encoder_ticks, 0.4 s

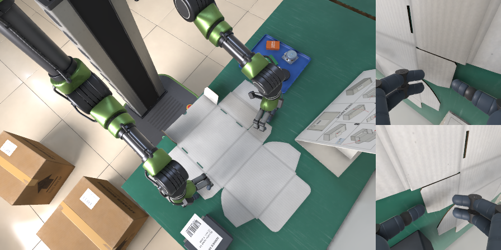R joints 5 8 75 -14 -68 -75, 585 -227 15, 38 41 -83, 7 88 47, 42, tips 0 -29 129, 12 29 131, -12 29 131. L joints -8 15 66 -16 -66 -72, 614 118 15, 31 -47 -83, 8 88 -47, 41, tips 0 29 129, 12 -29 130, -12 -29 130. Torso joints 688. Base. Camera 627 -229 846, -29 18 -94, 76 64 -11
2103,2140,2898,1884,1280,1196,42,0,-29,129,12,29,131,-12,29,131,1961,2215,2798,1871,1297,1232,41,0,29,129,12,-29,130,-12,-29,130,688,0,0,2048

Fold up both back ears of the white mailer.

2081,2144,2891,1881,1275,1219,43,0,-31,130,12,30,131,-12,30,131,1941,2219,2788,1868,1294,1254,44,0,32,130,12,-29,130,-12,-29,130,687,0,0,2048
